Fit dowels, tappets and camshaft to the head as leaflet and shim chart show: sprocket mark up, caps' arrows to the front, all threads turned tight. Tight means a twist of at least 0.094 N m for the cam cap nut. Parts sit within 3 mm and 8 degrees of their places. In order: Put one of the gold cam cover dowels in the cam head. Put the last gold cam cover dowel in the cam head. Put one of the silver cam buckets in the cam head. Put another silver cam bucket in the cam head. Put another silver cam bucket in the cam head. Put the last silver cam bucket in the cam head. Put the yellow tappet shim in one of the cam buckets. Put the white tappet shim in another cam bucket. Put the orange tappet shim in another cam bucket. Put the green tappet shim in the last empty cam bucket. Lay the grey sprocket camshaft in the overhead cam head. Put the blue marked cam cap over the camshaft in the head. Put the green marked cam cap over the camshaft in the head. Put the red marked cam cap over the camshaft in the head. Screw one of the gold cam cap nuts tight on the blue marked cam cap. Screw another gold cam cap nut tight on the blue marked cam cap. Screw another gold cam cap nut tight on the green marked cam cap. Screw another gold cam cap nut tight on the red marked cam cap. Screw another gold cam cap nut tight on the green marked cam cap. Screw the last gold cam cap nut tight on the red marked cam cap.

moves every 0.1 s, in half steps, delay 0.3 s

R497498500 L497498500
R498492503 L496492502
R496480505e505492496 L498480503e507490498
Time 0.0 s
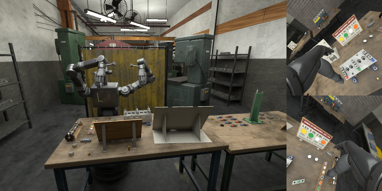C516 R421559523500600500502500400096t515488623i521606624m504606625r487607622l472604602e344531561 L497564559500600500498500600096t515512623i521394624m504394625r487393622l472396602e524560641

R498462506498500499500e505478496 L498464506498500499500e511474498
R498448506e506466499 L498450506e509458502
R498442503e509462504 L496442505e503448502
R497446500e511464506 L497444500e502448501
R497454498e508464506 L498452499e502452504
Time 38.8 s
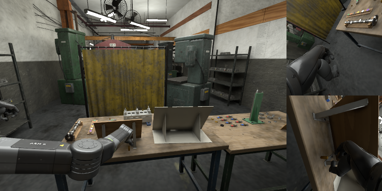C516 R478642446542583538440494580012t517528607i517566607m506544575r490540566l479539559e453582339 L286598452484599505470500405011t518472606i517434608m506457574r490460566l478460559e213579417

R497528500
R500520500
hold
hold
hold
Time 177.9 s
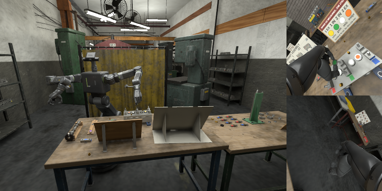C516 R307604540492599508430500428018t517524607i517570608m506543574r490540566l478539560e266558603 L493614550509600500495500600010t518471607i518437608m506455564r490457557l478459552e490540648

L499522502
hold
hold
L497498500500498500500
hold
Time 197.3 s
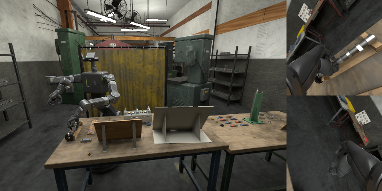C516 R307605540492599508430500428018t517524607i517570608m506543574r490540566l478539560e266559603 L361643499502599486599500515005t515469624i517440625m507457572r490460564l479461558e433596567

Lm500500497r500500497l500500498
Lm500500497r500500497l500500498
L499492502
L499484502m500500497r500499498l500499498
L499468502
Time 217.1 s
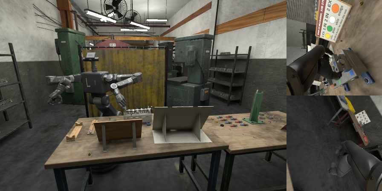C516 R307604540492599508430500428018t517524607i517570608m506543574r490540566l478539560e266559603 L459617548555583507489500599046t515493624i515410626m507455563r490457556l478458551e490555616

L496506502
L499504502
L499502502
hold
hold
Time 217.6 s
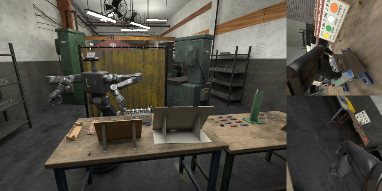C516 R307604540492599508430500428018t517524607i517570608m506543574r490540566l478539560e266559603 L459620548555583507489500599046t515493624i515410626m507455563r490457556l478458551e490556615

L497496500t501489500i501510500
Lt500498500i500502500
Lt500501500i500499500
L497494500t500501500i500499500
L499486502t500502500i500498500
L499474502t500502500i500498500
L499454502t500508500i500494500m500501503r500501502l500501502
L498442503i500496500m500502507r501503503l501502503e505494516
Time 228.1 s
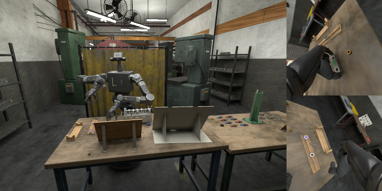C516 R384605547492599508431500427018t517524607i517570608m506543574r490540566l478539560e341559610 L427650555512597477588500548045t515494625i515411626m507457567r490460559l479459553e519610588

L512418501500492500500m500499498r500499499
L526396499500484500500
L542386497500476500500e512450474
L560388497500466500500m500499500r499499499
L574402498501458498500
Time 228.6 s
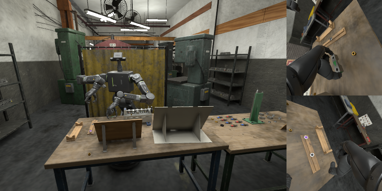C516 R384605547492599508431500427018t517524607i517570608m506543574r490540566l478539560e341559610 L428636555513597478586500551046t515494625i516411626m507456563r490459557l478458551e520604585

L584416495501452498500
L590432493501448498500
L595444494501444498500
L598456493501442498500e544456511
L600466493501442498500e557436518
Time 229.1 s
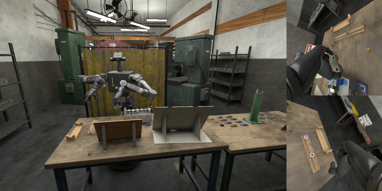C516 R384604547492599508431500427018t517524607i517570608m506543574r490540566l478539560e341559610 L446612554519597483564500576046t515494625i516411626m507455563r490458556l478458551e527593582

L602478494501442498500e565426527
L602488494498442499500e558440533
L596502495498444499500e549466537
L582518494501452498500
L559530495501466498500
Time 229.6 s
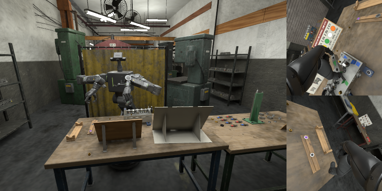C516 R384604547492599508431500427018t517524607i517570608m506543574r490540566l478539560e341559610 L469604552524597494524500597046t515494625i516411626m507455563r490458556l478458551e538581586

L530534500500482500500
L509526502
hold
hold
hold
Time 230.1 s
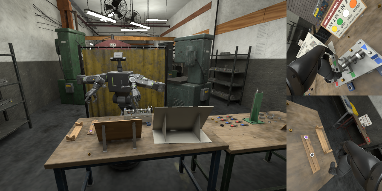C516 R384605547492599508431500427018t517524607i517570608m506543574r490540566l478539560e341559610 L488609551525597503488500599046t515494625i516411626m507455563r490458556l478458551e548577594

hold
L498498503
L499502504
L501504506
L501504506t502482499i500519499r500499500
L499504504
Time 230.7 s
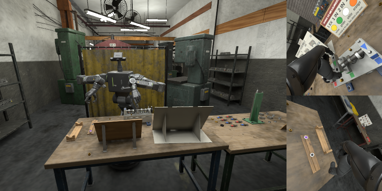C516 R384605547492599508431500427018t517524607i517570608m506543574r490540566l478539560e341559610 L488611551525597503488500599046t515494625i516411626m507455563r490458556l478458551e548578595

L498504503
L498502503
L498502503
L499504502
L499506502
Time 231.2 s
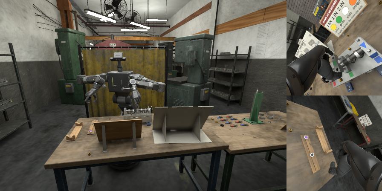C516 R384605547492599508431500427018t517524607i517570608m506543574r490540566l478539560e341559610 L488613551525597503488500599046t516494625i515411625m507455563r490457556l478458551e548578595

L499508502
L499508502
L500508503t499481499
L499508504
L499510504
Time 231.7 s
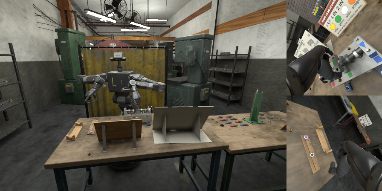C516 R384605547492599508431500427018t517524607i517570608m506543574r490540566l478539560e341559610 L488615551525597503488500599046t517494625i515411625m507455563r490457556l478458551e548579596

L499510502
L499510502
L499508502
L500508503
L500506503
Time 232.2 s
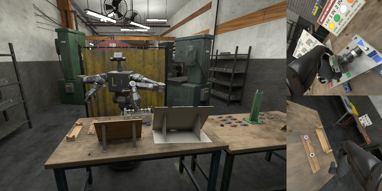C516 R384605547492599508431500427018t517524607i517570608m506543574r490540566l478539560e341559610 L488618551525597503488500599046t515494625i515411625m507455563r490457556l478458551e549580596

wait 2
Lt500484499i501516500
Lt500494500i500506500
Lt500501500i500499500
L499494502t500501500i500499500
L499482502t500501500i500499500
L502466501500496500500
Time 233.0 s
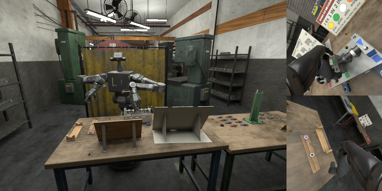C516 R384605547492599508431500427018t517524607i517570608m506543574r490540566l478539560e341559610 L488620551525597503488500599047t515495624i515410625m507455563r490457556l478458551e549580597

L518454499500486500500t500502500i500498500
L543452493499474502500t500508500i500493500m500501504r500502502l500501501
L571460486499458504500m500502507r500501504l500501503
L590470483498446506500m500502507r500503505l500501503
L600482480495440506500m500500506r500501506l501501505
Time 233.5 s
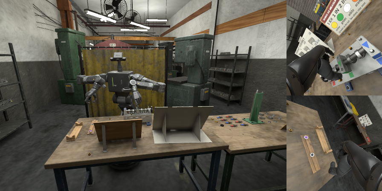C516 R384605547492599508431500427018t517524607i517570608m506543574r490540566l478539560e341559610 L491613550525597505482500598051t515498624i515407625m507455563r490457556l478458551e549579596

L602492481495440506500m500499504l500500503
L600498480496440505500m500499503r500499503l500500503
L600502480495440504500r500500502
L600506480495440504500r500500502
L600512483493440502500l501500501
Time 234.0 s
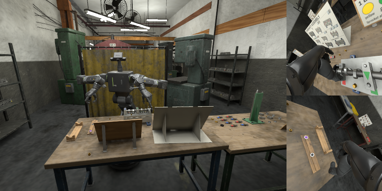C516 R384604547492599508431500427018t517524607i517570608m506543574r490540566l478539560e341559610 L517608545513598513434499575060t515505624i515402625m507456573r490460564l478460557e556572605

L598520483493440502500
L599526482492440501500
L596534482493442500500l500501501
L593542483493444500500e496506495
L589558485493446500500e493510490
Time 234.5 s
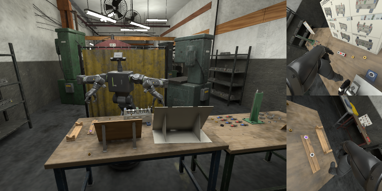C516 R384605547492599508431500427018t517524607i517570608m506543574r490540566l478539560e341559610 L543613539503599512405499530061t515505624i515402625m507456574r490460566l479460559e559571608

L582570487493450500500
L563586490494462498500
L543592493497474498500
L520574497497486498500
L506550502
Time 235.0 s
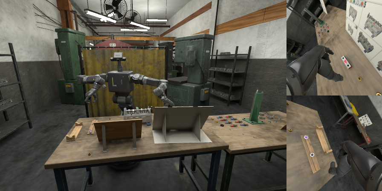C516 R384605547492599508431500427018t517524607i517570608m506543574r490540566l478539560e341559610 L565630535498600507401499485061t515505624i515402625m507456574r490460566l478461559e556575605

L499522504
L498506503
hold
hold
hold
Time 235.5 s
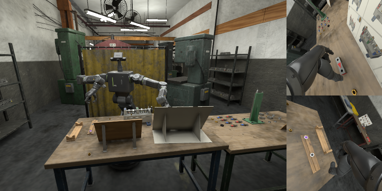C516 R384605547492599508431500427018t517524607i517570608m506543574r490540566l478539560e341559610 L567642534499600506402500479061t515505624i515402625m507456574r490460566l478461559e554579604

L499506502
L499516502
L500528503500502500500
L499530502
L499526502
L498516503
L498506503
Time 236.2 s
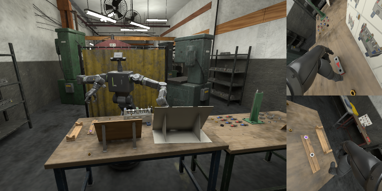C516 R384605547492599508431500427018t517524607i517570608m506543574r490540566l478539560e341559610 L568645534499600506402500480061t515505624i515402625m507456574r490460566l478461559e554580603

hold
hold
Lt500495500i500505500
hold
Lt500495500i500505500
Lt500495500i500505500
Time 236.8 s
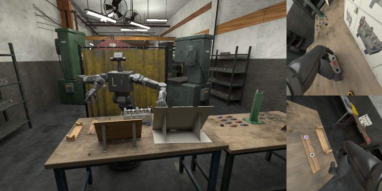C516 R384605547492599508431500427018t517524607i517570608m506543574r490540566l478539560e341559610 L567650534499600506402500480058t515503624i515403625m507456574r490460566l478461559e553582603

Lt500495500i500505500
Lt500495500i500505500
Lt500498500i500502500
Lt500491500i501509500m500500498r500500498l501500499
Lt500484500i501516500m500500497r500500497l501500497
Lt500482500i501518500m500500497r500500497
Lt501480499i501519499m500500497r500500497l501500497
Lm500500497r500500497
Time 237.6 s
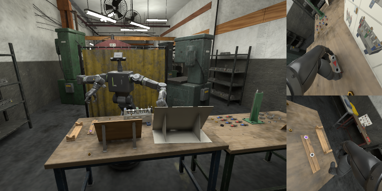C516 R384605547492599508431500427018t517524607i517570608m506543574r490540566l478539560e341559610 L567650534499600506402500480047t515496624i515412625m507456572r490460564l479461558e553582603

Lm500500497r500500497l501499498
Lm500500497r500500497l500500498
hold
Lm500500497r500499497l500500498
L500486503
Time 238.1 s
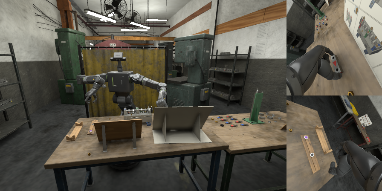C516 R384605547492599508431500427018t517524607i517570608m506543574r490540566l478539560e341559610 L567650534499600506402500480046t516495624i515412625m507456567r490460560l479460554e553582603

L499474502m500500497
L498452503m500499498r500499499l500499499
L494434505500504500500
L484412508500514500500
L470398513500526500500r499499499l500499499
L458396519500538500500
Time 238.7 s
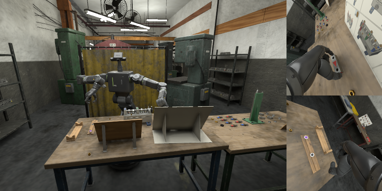C516 R384605547492599508431500427018t517524607i517570608m506543574r490540566l478539560e341559610 L567644534499600505402500480047t516495624i515412625m507455563r490459557l479460552e555579604

L448404523500548500500
L439416524500554500500
L435430526500558500500
L431442528500562500500
L430452530500564503500
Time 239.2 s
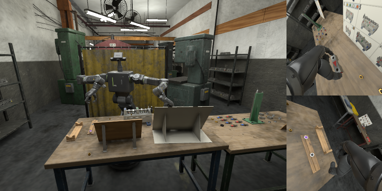C516 R384604547492599508431500427018t517524607i517570608m506543574r490540566l478539560e341559610 L558620538501600505401500511047t516495624i515412625m507455563r490458556l478459551e561567613

L427460530500566503500
L427464530500566500500e512468544
L426472529500566500500e508474539
L426478529500566503500e509478542
L426488529500568503500e505474539
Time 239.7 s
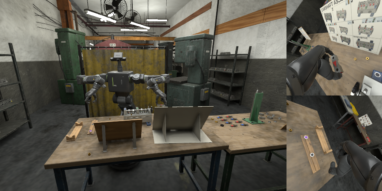C516 R384605547492599508431500427018t517524607i517570608m506543574r490540566l478539560e341559610 L542608544503600504418500557047t516495624i515412625m507455563r490458556l478459551e565559622

L428496529499566502500
L435508526500558500500
L445520523502548501500
L466528515500530503500
L485530506499514502500
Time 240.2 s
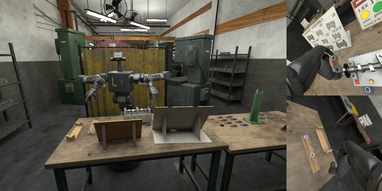C516 R384604547492599508431500427018t517524607i517570608m506543574r490540566l478539560e341559610 L522604552505600501469501595047t516495624i515412625m507455563r490458556l478459551e567552633

L496520502
hold
hold
hold
hold
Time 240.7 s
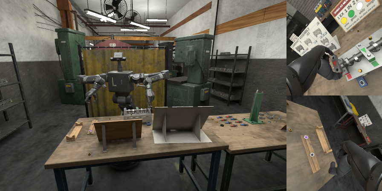C516 R384604547492599508431500427018t517524607i517570608m506543574r490540566l478539560e341559610 L516611554505600500488500599047t516495624i515412625m507455563r490458556l478459551e567551634

hold
L499500502
L499504502500502500500
L499506502
L499504502
L499502502
L498502503
L498504503
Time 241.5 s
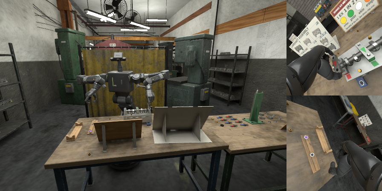C516 R384604547492599508431500427018t517524607i517570608m506543574r490540566l478539560e341559610 L516612554505600500488500599047t516495624i515412625m507455563r490458556l478459551e567551634

L499504502
L499506502
L497508500
L497510500
L499510502
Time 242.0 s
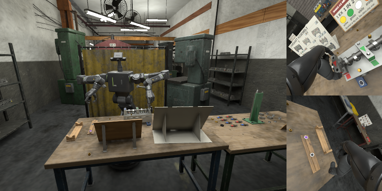C516 R384604547492599508431500427018t517524607i517570608m506543574r490540566l478539560e341559610 L517613554505600500488500599047t516495624i515412625m507455563r490458556l478459551e567551634

L499508502
L499508502
L499508502
L498510503
L498508503
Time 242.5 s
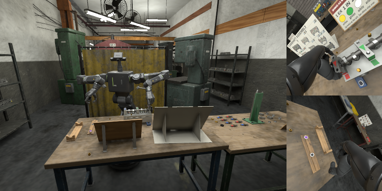C516 R384604547492599508431500427018t517524607i517570608m506543574r490540566l478539560e341559610 L517616554505600500488500599047t516495624i515412625m507455563r490458556l478459551e567551633

L499508502
L499506502
hold
hold
hold
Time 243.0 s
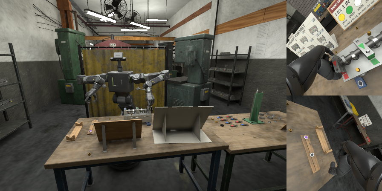C516 R384604547492599508431500427018t517524607i517570608m506543574r490540566l478539560e341559610 L517619554505600500488500599047t516495624i515412625m507455563r490458556l478459551e567551633

Lt501488500i501511500
L499496502t500498500i500502500
Lt500501500i500499500
L499494502t500502500i500499500
L499484502t500502500i500498500
L499468502t500502500i500498500
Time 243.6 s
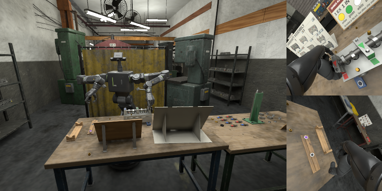C516 R384604547492599508431500427018t517524607i517570608m506543574r490540566l478539560e341559610 L517620554505600500488500599048t516496624i515411625m507455563r490458556l478459551e567551632

L499448502t500506500i500493500m500501503r500501502l500501502
L497432500m500501506r500501504l500501503
L498438503m500500506l501503504
L499456502m500500506r500501506l501501505
L499478502m500500505
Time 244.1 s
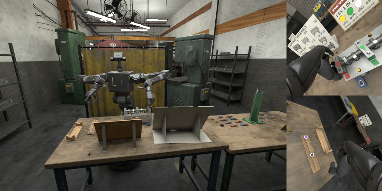C516 R384604547492599508431500427018t517524607i517570608m506543574r490540566l478539560e341559610 L517612554505600500488500599057t516502624i515405625m507456565r490458557l478459552e567550635

Lm500501504r500501505l500500503
Lr500500502
Lr500500502l500500502
Ll501500501
hold
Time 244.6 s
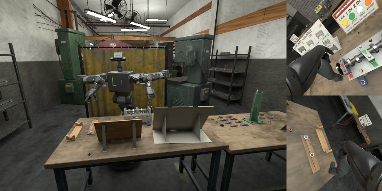C516 R384604547492599508431500427018t517524607i517570608m506543574r490540566l478539560e341559610 L517605555505600500488500599059t516504624i515403625m507456573r490460565l478461558e567550635

hold
L497498500
hold
L497498500
hold
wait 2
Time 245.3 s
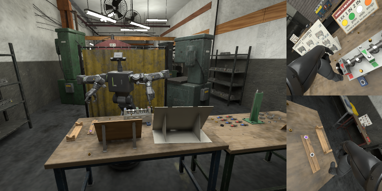C516 R384604547492599508431500427018t517524607i517570608m506543574r490540566l478539560e341559610 L516605554505600500488500599059t516504624i515402625m507457574r490460566l479461559e567550635

Li500499500
Lt500503500i500496500
Lt500506499i500494499
Lt500507499i500494499
hold
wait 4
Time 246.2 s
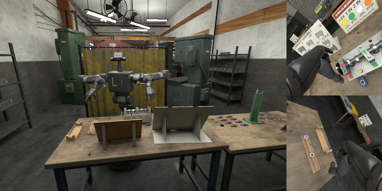C516 R384604547492599508431500427018t517524607i517570608m506543574r490540566l478539560e341559610 L516605554505600500488500599071t515512623i515395624m507457574r490460566l479461559e567550635

hold
L494486495t500498501i500508502
L485476486500504500500t500493501i500514502
L469476462500514500500t500488501i500516496
L451484433500524503500t500487501i500512493
L434496408500532503500i500510485
L427508400500536503500i501511487
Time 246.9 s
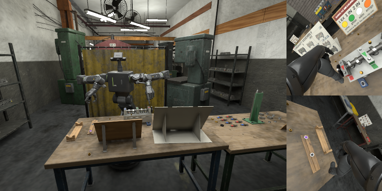C516 R384604547492599508431500427018t517524607i517570608m506543574r490540566l478539560e341559610 L514602551505600500492500600058t515506624i515410625m507457574r490460566l479461559e566553631

L424520398499536502500t499499497i501510491
L424526398499536502500t500495493i502510497e441568403
L426536399499536502500t500490485i501506499e433556409
L428546403499534502500t501489484i501505500
L433564409499532502500t500490489i500504500
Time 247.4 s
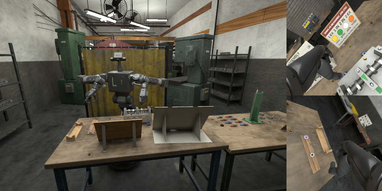C516 R384605547492599508431500427018t517524607i517570608m506543574r490540566l478539560e341559610 L496605525502600501523499597037t515494623i517427608m507457574r490460566l479461559e555573603

L438576413498532503500t501491495
L447594425498528503500t501490499
L455608436497522500500t500500499i500502499
L469614459497514500500t500500499i501505498m500500499r500500498l500500499
L481608476497508500500t500498500i500501500m500500501r501500500l500500501
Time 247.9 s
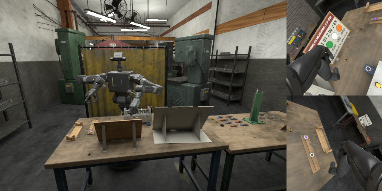C516 R384605547492599508431500427018t517524607i517570608m506543574r490540566l478539560e341559610 L480620504500600501548499588018t516479607i517433608m507457574r490460566l479461559e540583588

L493580490i500498501r500500501l500500501
L500552497t501496500r500500501
L502524501t500499499i500502499m500500499r500500499l500500499
L500506503498500499500t501498500i499500500m499500500r500500499l500500499
Lt500499500i500499500
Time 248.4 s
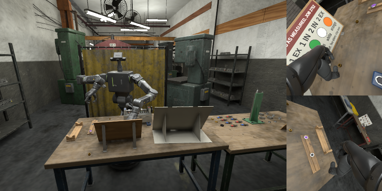C516 R384605547492599508431500427018t517524607i517570608m506543574r490540566l478539560e341559610 L474646495500600501556499583013t517474607i518434608m507457574r490460566l479461560e526595583

Lr500500501
Ll500500501
hold
hold
L500496503
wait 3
L498506503500502500500
L499518504
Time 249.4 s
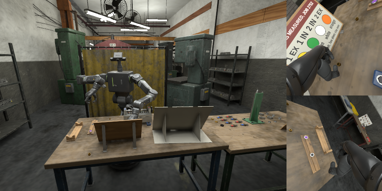C516 R384605547492599508431500427018t517524607i517570608m506543574r490540566l478539560e341559610 L474647495500600500556500583012t517472606i518433608m506457574r490460567l478461560e526595583

L499530504
L499534502e494508501
L499528502
L499516502497502500500
L500506503
L500500503500500500500
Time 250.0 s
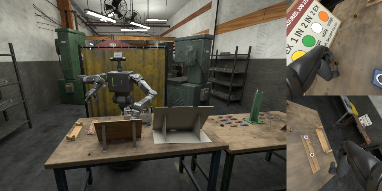C516 R384605547492599508431500427018t517524607i517570608m506543574r490540566l478539560e341559610 L474654496500600501557499582012t517472606i518433608m506457574r490460567l478461560e525597583

hold
Lt500497500i500503500
Lt500495500i500505500
hold
Li500505500
